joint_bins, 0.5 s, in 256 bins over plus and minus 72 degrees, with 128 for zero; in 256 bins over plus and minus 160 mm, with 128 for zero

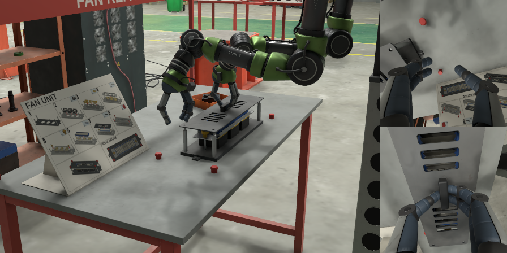R joints -36 0 96 -23 -67 -141, 457 1 130, -4 -1 -100, -100 0 4, 9, tips 0 -13 144, 12 14 146, -12 13 146. L joints 9 -3 107 -32 -81 -126, 470 345 177, 0 0 -100, 42 91 0, 43, tips 0 31 145, 12 -30 147, -12 -30 147. Torso joints 836. Base. Camera -261 1616 647, 45 -83 -32, -88 -47 -1

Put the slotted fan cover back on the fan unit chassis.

128 128 124 127 131 129 0 128 128 128 128 128 128 128 128 128 128 128 128 128 128 128 89 128 128 128 128 128 128 128 128 128 128 128 128 128
